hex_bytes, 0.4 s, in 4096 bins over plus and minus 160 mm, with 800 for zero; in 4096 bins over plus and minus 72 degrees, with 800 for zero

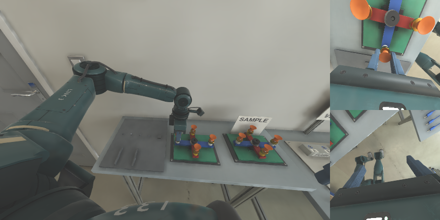R 380 246 70, 0 100 0, 91 0 -42, 110. L 63 415 344, 0 100 -1, -9 -1 -100, 29. Base. Camera 504, 0 61 80, 100 0 0

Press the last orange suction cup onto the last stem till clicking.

8008008008008008000008017FF867800800800D40800800800
